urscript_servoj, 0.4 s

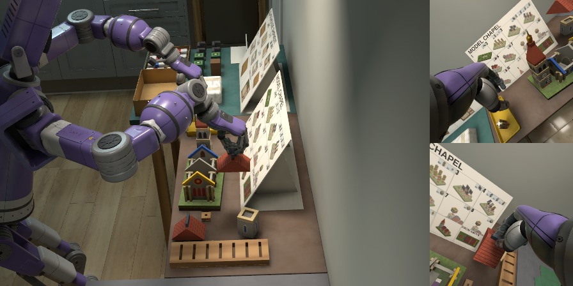R joints 131 73 -102 104 -118 78 -113, 529 -409 239, 1 0 -100, 83 -56 1, 2, tips 15 35 124, 24 52 125, 6 53 124, -10 34 66. L joints 123 24 -100 84 85 -51 24, 595 -13 211, 0 0 -100, -76 65 0, 28, tips 15 -25 124, 23 -68 126, 6 -69 125, -9 -40 66. Torso joints 453. Base. Camera -103 -1550 1166, 37 74 -57, 87 -49 -7
servoj([2.2925, 1.2814, -1.7747, 1.8205, -2.0574, 1.3605, -1.9732]) # right
rq_move(249) # right
set_thumb([0.015, 0.035, 0.124]) # right
set_index([0.024, 0.052, 0.125]) # right
set_middle([0.006, 0.053, 0.124]) # right
set_ring([-0.010, 0.034, 0.066]) # right
servoj([2.1476, 0.4275, -1.7368, 1.4665, 1.4889, -0.8860, 0.4122]) # left
rq_move(179) # left
set_thumb([0.015, -0.025, 0.124]) # left
set_index([0.023, -0.068, 0.126]) # left
set_middle([0.006, -0.069, 0.125]) # left
set_ring([-0.009, -0.040, 0.066]) # left
set_torso([0.453])
set_base([0.000, 0.000, 0.0000])

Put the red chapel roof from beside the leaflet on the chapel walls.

servoj([2.3409, 1.1914, -1.6937, 2.0683, -1.9997, 1.6189, -1.7130]) # right
rq_move(255) # right
set_thumb([0.018, 0.061, 0.113]) # right
set_index([0.020, 0.039, 0.120]) # right
set_middle([0.005, 0.041, 0.119]) # right
set_ring([-0.010, 0.034, 0.065]) # right
servoj([2.1473, 0.4283, -1.7373, 1.4670, 1.4877, -0.8852, 0.4126]) # left
rq_move(181) # left
set_middle([0.007, -0.068, 0.126]) # left
set_ring([-0.009, -0.039, 0.066]) # left
